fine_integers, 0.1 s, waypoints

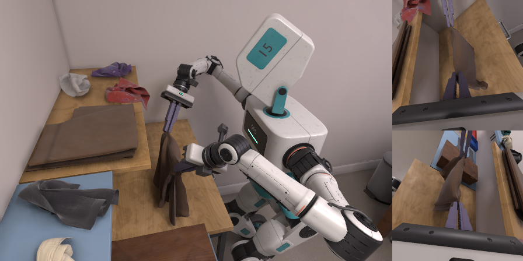R 477 -88 1020, 39 62 -68, 85 4 53, 5. L 464 148 1019, 45 -57 -69, -85 -4 -53, 7. Base. Camera 546 756 1575, -18 -81 -55, -98 20 3
47739,-8805,102038,-17352,-22009,-12258,534,46449,14825,101929,18720,-21565,12302,745,0,0,0

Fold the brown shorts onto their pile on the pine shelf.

47702,-8820,105984,-17337,-21975,-12297,464,46399,14876,105872,18763,-21535,12211,410,-1,0,6
